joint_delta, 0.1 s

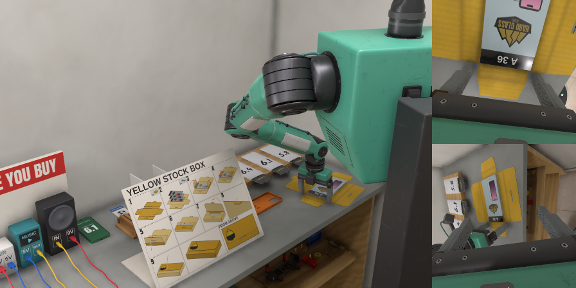R joints -17 6 -4 126 4 -66 -116, 468 -227 161, 67 9 -74, -61 -51 -61, 110. L joints 60 4 -105 63 64 -54 21, 575 -67 16, 11 -13 -99, -77 -64 0, 99. Torso joints 894. Base. Camera -931 629 926, 90 -19 -40, -21 -98 -1

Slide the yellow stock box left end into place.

R500500500500501500500500 L497498500495499502498500 B500500500
